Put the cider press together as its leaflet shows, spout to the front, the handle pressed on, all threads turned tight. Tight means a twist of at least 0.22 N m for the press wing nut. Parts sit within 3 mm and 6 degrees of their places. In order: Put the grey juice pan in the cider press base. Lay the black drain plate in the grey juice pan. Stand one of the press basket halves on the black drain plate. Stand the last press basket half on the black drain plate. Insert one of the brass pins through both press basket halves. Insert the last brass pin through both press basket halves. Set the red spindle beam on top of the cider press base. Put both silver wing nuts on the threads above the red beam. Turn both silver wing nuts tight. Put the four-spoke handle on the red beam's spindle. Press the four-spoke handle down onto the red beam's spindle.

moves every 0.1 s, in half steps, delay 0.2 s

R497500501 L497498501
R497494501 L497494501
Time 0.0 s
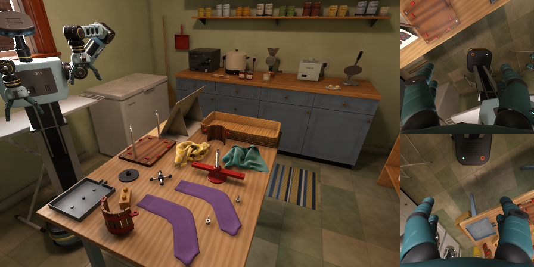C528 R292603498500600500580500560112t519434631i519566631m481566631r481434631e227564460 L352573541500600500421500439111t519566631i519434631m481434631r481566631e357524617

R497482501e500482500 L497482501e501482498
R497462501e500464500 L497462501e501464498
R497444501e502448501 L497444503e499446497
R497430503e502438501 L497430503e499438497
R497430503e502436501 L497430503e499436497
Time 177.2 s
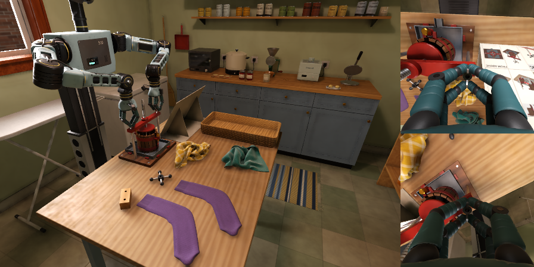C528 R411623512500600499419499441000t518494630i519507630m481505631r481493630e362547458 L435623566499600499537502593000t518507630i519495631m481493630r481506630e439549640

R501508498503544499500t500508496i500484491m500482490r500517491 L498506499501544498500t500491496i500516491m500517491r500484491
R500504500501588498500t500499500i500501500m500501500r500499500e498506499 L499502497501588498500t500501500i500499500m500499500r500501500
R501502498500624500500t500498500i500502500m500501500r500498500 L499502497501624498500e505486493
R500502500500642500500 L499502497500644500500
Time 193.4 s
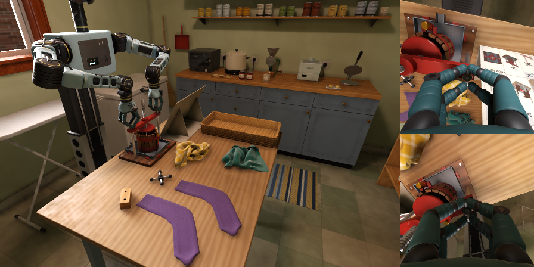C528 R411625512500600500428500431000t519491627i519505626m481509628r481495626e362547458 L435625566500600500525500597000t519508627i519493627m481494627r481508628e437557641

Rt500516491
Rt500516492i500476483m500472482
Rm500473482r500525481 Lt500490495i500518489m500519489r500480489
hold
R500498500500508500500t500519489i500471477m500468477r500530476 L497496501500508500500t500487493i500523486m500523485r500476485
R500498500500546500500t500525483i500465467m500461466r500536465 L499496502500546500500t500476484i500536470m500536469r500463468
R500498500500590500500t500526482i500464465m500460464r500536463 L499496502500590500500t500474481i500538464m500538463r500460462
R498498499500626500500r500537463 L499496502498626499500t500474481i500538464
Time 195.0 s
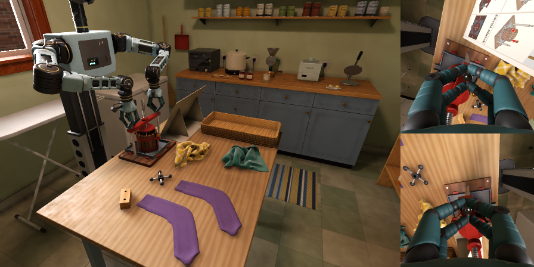C528 R411625512500600500429500570000t518491627i519504626m481509628r481496626e360552457 L435625566500600500597500476000t519507627i519494627m481494627r481507628e438552640

R496496500500656500500 L498496499498658499500
R496496500500656500500 L496496498498658499500
R496496500500656500500e495516502 L496494498500658500500
R496496500500656500500 L496494498500656500500
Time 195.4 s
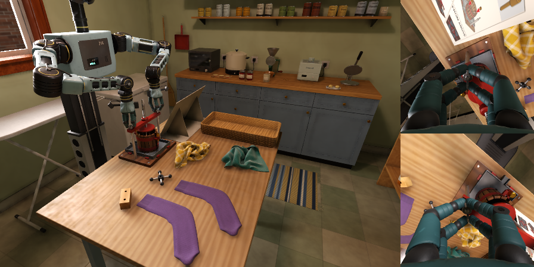C528 R411625512500600500513500599000t518491627i519504626m481509628r481496626e359555458 L435625566500600500539500408000t519507627i519494627m481494627r481507628e439549640

R496496500500656500500 L496494498500656500500
R496496500500656500500 L496494498498658499500e504482491
R496496500500656500500 L496494498498658499500
R497496501500656500500t501525484m500461465r500537461e493516501 L496494498498658499500
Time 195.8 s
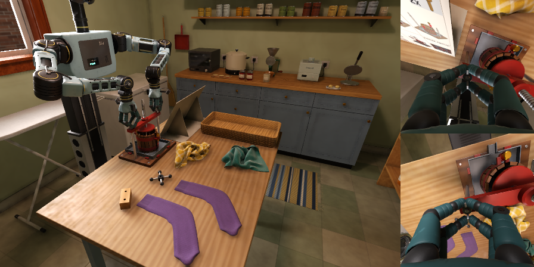C528 R411625512500600500581500559000t518491627i519504626m481509628r481496626e358558458 L435625566500600500459500409000t519507627i519494627m481494627r481507628e440547639

R497496503501656498500 L496494500498658499500
R497496503501656498500 L496494500500658500500t500475482m500538462r500460461
R497496503501654498500 L496494500500658500500e504480491
R497496503500654500500 L496494500500656500500
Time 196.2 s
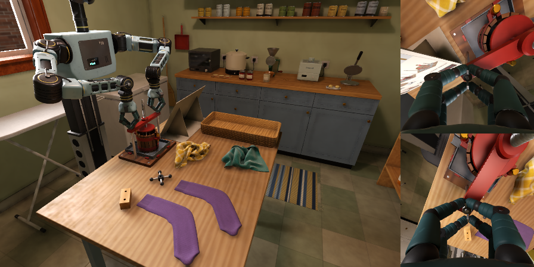C528 R411625512500600500598500481000t519491627i519504626m481509628r481496626e356561459 L435625566500600500405500468000t519507627i519494627m481494627r481507628e440545638

R497496503500654500500e497518507 L496494500500656500500
R497496503500656500500 L496494500498656499500
R498496504500656500500 L496494500500658500500
R499496502500656500500t500525485i500464463r500537460 L497494501500658500500
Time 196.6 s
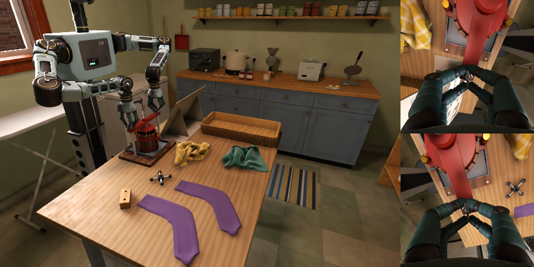C528 R411625512500600500562500422000t519491627i519504626m481509628r481496626e355564459 L435625566500600500408500538000t519507627i519494627m481495627r481507628e441542637

R499496502500652500500 L497494501500652500500
R499496502500626500500e497516507 L497494501500626500500
R499496502500596500500t500519489i500470474m500468476r500531471 L497494501500596500500t500480488i500532475m500532473r500467473
R499496502498560499500t500507497i500488493m500488494r500513492 L497494501500562500500t500493496i500512493m500513493r500487493
